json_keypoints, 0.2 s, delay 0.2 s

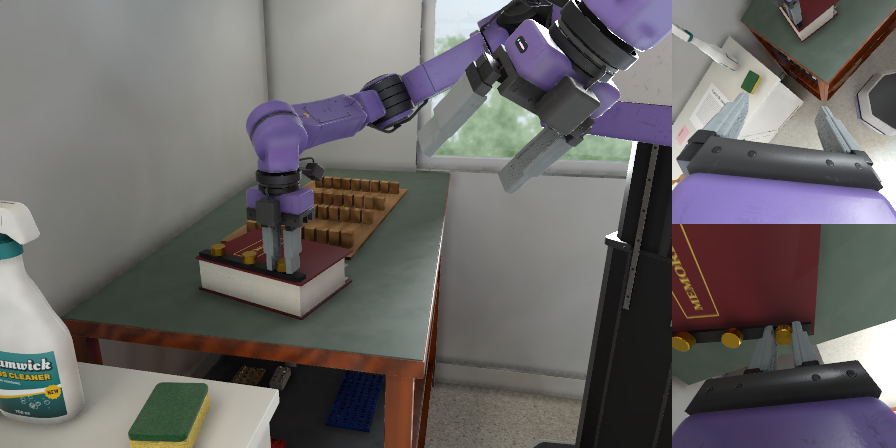R 583 -297 87, 0 0 -100, -48 88 0, 24. L 578 71 321, 21 -62 -76, -87 24 -44, 94. Base. Camera 978 406 436, -55 -77 -34, -81 58 -1
{"right": {"points": [582.9, -296.6, 207.1, 593.6, -315.9, 87.1, 572.2, -277.3, 87.1]}, "left": {"points": [552.4, 145.3, 412.1, 528.7, 85.0, 296.2, 627.4, 57.6, 346.3]}, "base": [0.0, 0.0, 0.000]}

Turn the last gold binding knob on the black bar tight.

{"right": {"points": [583.2, -296.7, 206.9, 609.5, -310.2, 86.9, 557.0, -283.1, 86.9]}, "left": {"points": [552.3, 145.2, 412.1, 528.6, 84.9, 296.2, 627.3, 57.5, 346.3]}}
